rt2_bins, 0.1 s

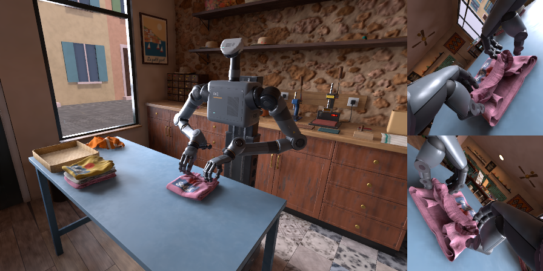R 386 -56 46, 38 2 -92, 84 42 36, 36, tips 17 20 124, 26 74 124, 6 72 125, -15 70 121. L 373 90 47, 38 0 -93, -87 34 -35, 38, tips 17 -19 123, 26 -74 124, 6 -74 124, -15 -72 121. Base. Camera 1138 623 562, -76 -58 -30, -61 79 2

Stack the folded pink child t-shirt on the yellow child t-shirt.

0 127 128 128 128 132 128 157 128 129 128 128 128 128 128 128 128 128 128 128 127 128 128 128 132 128 156 128 128 128 128 128 128 128 128 128 128 128 128 128 128 128
